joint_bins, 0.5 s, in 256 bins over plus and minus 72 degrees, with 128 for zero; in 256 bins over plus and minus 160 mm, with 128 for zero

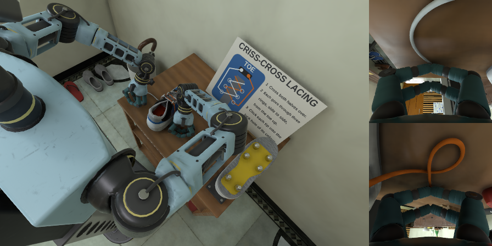R joints 76 14 -118 74 -80 82 -63, 370 -120 5, -42 -27 -87, 54 -84 0, 0, tips 19 -5 109, 19 6 109, -19 6 108, -19 -6 108. L joints 69 32 -106 85 -83 81 -44, 346 157 5, -50 4 -87, -10 -100 1, 0, tips 19 6 108, 19 -6 108, -19 -6 109, -19 6 109. Torso joints 717. Base. Camera 87 -280 820, 38 21 -90, 63 -77 9

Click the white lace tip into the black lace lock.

134 137 131 142 126 124 127 0 128 129 128 128 128 128 128 128 128 128 128 128 133 137 131 142 125 124 123 0 128 127 127 128 130 126 128 130 127 128 126 127 128 128 128 128
